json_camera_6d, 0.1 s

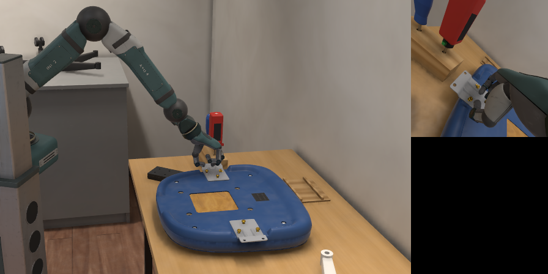R 8 102 1776, -3 94 34, 98 -4 20, 8, tips 17 30 106, 18 63 108, 7 43 73. Base. Camera 787, 3 -94 -34
{"arm": {"position": [0.008, 0.102, 1.776], "rotation": [-0.203, -0.340, 0.918, 0.979, -0.038, 0.202], "gripper": 0.008, "thumb": [0.017, 0.030, 0.106], "index": [0.018, 0.063, 0.108], "middle": [0.007, 0.043, 0.073]}, "base": [0.000, 0.000, 0.000]}

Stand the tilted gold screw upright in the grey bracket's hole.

{"arm": {"position": [0.006, 0.099, 1.774], "rotation": [-0.181, -0.355, 0.917, 0.983, -0.037, 0.180], "gripper": 0.008, "thumb": [0.017, 0.030, 0.106], "index": [0.018, 0.064, 0.108], "middle": [0.007, 0.043, 0.073]}, "base": [0.000, 0.000, 0.000]}
